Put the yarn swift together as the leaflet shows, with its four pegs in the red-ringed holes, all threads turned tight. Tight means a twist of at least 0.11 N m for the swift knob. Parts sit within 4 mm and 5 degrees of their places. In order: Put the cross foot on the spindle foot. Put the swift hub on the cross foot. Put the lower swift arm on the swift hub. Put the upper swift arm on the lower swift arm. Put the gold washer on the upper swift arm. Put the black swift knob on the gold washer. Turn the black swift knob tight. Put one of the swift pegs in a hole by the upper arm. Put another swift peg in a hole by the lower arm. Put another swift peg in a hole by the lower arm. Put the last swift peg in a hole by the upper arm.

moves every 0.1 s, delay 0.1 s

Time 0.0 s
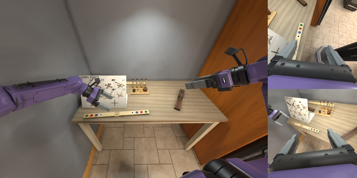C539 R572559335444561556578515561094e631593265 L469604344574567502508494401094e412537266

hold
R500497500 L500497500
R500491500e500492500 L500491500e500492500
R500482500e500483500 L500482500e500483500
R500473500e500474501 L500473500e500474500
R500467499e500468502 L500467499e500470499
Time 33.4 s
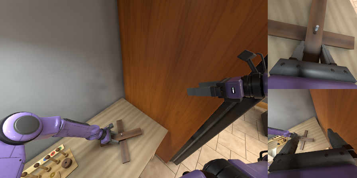C539 R568557323447557562581515556094e630598263 L471681324556581516528500404049e418563280

L500509500
L500508500
L500505500
hold
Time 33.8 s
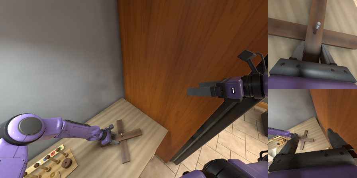C539 R568557323447557562581515556094e630598263 L471684324556581516528500404049e418566281

hold
hold
L499503500
L500507500500500500516
hold
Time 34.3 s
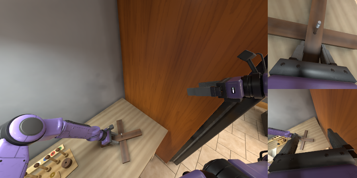C539 R568557323447557562581515556094e630598263 L471685324556581516528500404049e418567281

hold
L500501499
L499498499
L495486498
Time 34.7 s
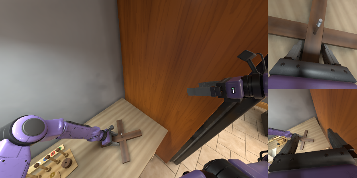C539 R568557323447557562581515556094e630598263 L471687324556581516528500404065e418568281

L490471497
L485454496
L481446495500499500500
L478449495499494501500
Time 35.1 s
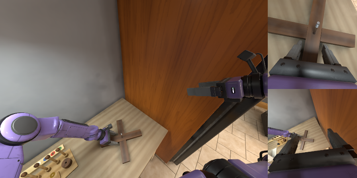C539 R568557323447557562581515556094e630598263 L469679323556581517528500404065e416561279

L475462495499488502500
L476482496498482502500
L478500498498478502503
L478509499499476501500
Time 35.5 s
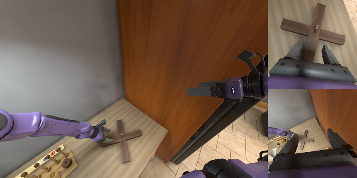C539 R568557323447557562581515556094e630598263 L461666322552582522538500408065e412548273

L477511498499476501500
L474507498500476500500
L471503497501476499500
L468499496502476498500
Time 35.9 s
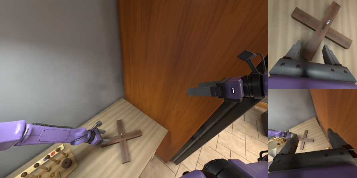C539 R568557323447557562581515556094e630598263 L454668321544583534562500421068e400553267

L465495496502476498500
L462492496503475498500
L460490495504475498503
L460489493504476498500
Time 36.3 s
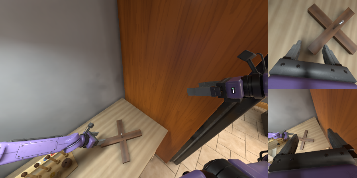C539 R568557323447557562581515556094e630598263 L443667320534581547581500441068e384563252

L460489491504476498500
L462491488503476499500
L463492485503475499500
L465495481502475500500
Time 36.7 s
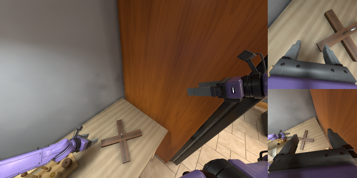C539 R568557323447557562581515556094e630598263 L430664318522579558594500466071e375570234

L466496478501475500500
L468498474499476500500
L469499471498476500500
L471501468497476500500
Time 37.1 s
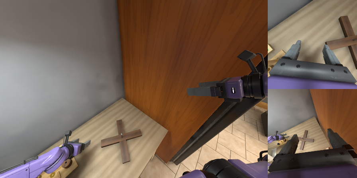C539 R568557323447557562581515556094e630598263 L418662311505578563600500493071e372575220

L473503466496476500500
L475504463496476500500
L476505462495476499500
L476506461495476499500
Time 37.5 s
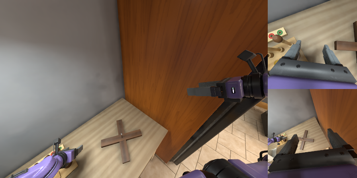C539 R568557323447557562581515556094e630598263 L409663300488580559598499520071e372578208

L476507463495476499500
L477513468496479499500
L478520477496482499500
L483527490497488499500
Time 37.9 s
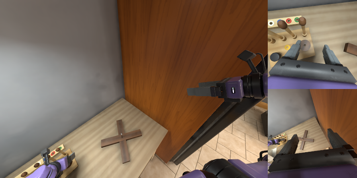C539 R568557323447557562581515556094e630598263 L401665288475583550589500546071e374581198

L487529500
L493522505
hold
hold
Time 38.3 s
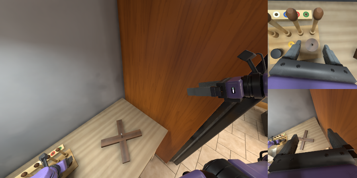C539 R568557323447557562582515556094e630598263 L396674286470584545584500555071e373580204

hold
hold
hold
L498509504
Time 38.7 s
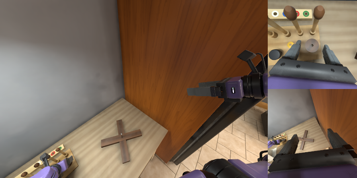C539 R568557323447557562581515556094e630598263 L396675286471584545584500555071e372580206

L496517506
L495523507
L495523506
L497516505
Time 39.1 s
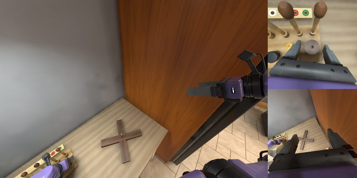C539 R568557323447557562581515556094e630598263 L395679287470584545584500555071e372580211

hold
hold
L500500500501500500460
L500500500501500500460
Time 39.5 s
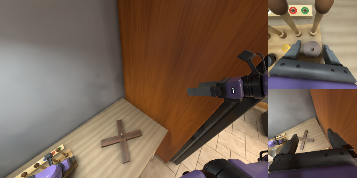C539 R568557323447557562582515556094e630598263 L395683289471584545584500555071e372580215

L500500500500500500460
L500500500500500500490
L500497500500500500490
L500485500500500500490
L500471500
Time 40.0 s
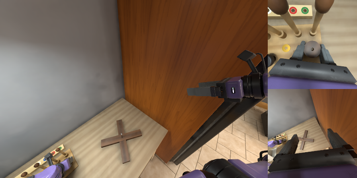C539 R568557323447557562581515556094e630598263 L395683289471584545584500555047e372580215

L500462500
L500462499
L501474500
L500486500
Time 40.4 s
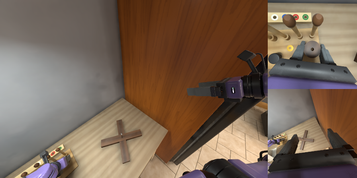C539 R568557323447557562581515556094e630598263 L395672289471584545584500555047e372579205

L500496501
hold
hold
hold
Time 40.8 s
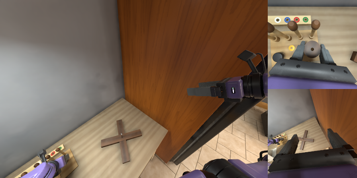C539 R568557323447557562581515556094e630598263 L395669288471584545584500555047e373579202

L514500509500505500500
L528501519500511500500e498495534
L546501529500517500500
L557500534500521500500
